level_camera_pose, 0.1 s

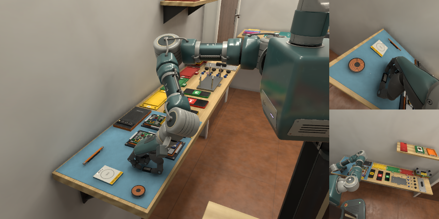R -57 526 560, 0 100 1, -94 0 35, 19, tips 17 23 107, 17 71 108, 6 44 75, -10 40 66, -21 39 60. Base. Camera 1325, 0 48 88, 100 0 0
R486631390500600501406500535019t500500500i500500500m500500500r500500500l500500500 B500500500

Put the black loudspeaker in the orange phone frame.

Rt501500500i500499500r500501500
